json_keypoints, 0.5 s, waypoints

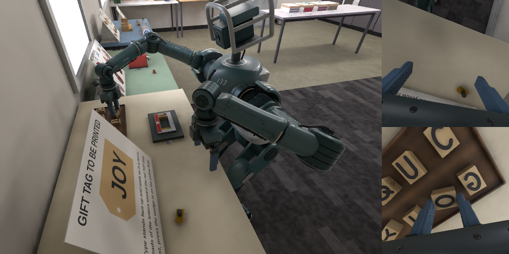R 560 -214 879, 0 1 -100, -51 -86 0, 39. L 313 327 982, 0 0 -100, 0 100 0, 110. Base. Camera 524 775 1463, -28 -75 -60, -93 36 -1
{"right": {"points": [559.7, -214.3, 998.8, 574.7, -188.2, 878.9, 544.4, -238.8, 878.6]}, "left": {"points": [312.7, 327.5, 1101.6, 312.6, 392.5, 981.5, 312.8, 262.5, 981.6]}, "base": [0.0, 0.0, 0.000]}

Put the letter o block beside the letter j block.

{"right": {"points": [506.6, -176.3, 1055.5, 507.9, -150.0, 935.7, 505.5, -201.0, 935.4]}, "left": {"points": [312.4, 327.6, 1101.6, 312.4, 392.6, 981.6, 312.5, 262.6, 981.7]}, "base": [-0.1, 0.0, 0.000]}
